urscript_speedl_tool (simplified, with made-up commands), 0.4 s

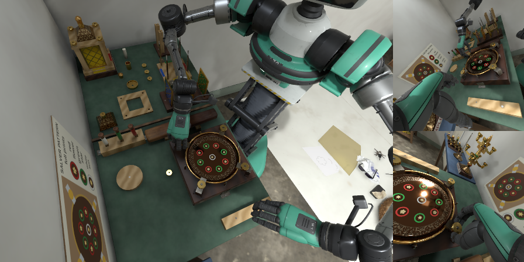R 0 705 360, 1 100 1, -13 1 -99, 22, tips 16 30 124, 24 67 125, 6 67 124, -10 41 62, -21 40 56. L 265 597 74, -15 98 9, 84 18 -51, 92, tips 15 7 124, 21 -100 126, 4 -101 125, -12 -101 122, -27 -100 105. Base. Camera 805, 7 86 50, 100 -8 0

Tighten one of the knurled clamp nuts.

right: speedl(in_tool([0.002, 0.000, 0.000, -0.01, -0.01, 0.50]), a=5)
right: rq_move(239)
right: set_thumb([-0.001, 0.002, -0.001])
right: set_index([-0.002, -0.004, 0.001])
right: set_middle([-0.002, -0.004, 0.000])
right: set_ring([0.000, 0.000, -0.003])
right: set_little([-0.001, 0.000, -0.005])
left: speedl(in_tool([0.000, 0.000, 0.000, 0.00, 0.00, 0.00]), a=5)
left: rq_move(11)
left: set_thumb([0.000, 0.000, 0.000])
left: set_index([0.000, 0.000, 0.000])
left: set_middle([0.000, 0.000, 0.000])
left: set_ring([0.000, 0.000, 0.000])
left: set_little([0.000, 0.000, 0.000])
set_base([0.000, 0.000, 0.000])
